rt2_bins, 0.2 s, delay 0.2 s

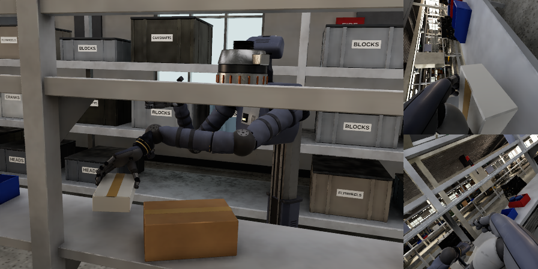R 499 -124 1387, 27 95 -17, 95 -23 21, 96, tips 15 -12 123, 21 106 124, 4 106 125, -13 107 122, -28 104 102. L 777 190 1150, 31 64 -71, -90 43 0, 96, tips 17 6 123, 21 -120 113, 5 -113 121, -13 -112 118, -28 -112 97. Camera 1087 1298 1532, -48 -86 -18, -88 48 3

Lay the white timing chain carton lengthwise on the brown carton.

0 128 128 128 128 128 128 0 128 128 128 128 128 128 128 128 128 128 128 128 128 128 128 128 128 129 128 128 128 10 128 128 128 128 128 128 128 128 128 128 128 128 128 128 128
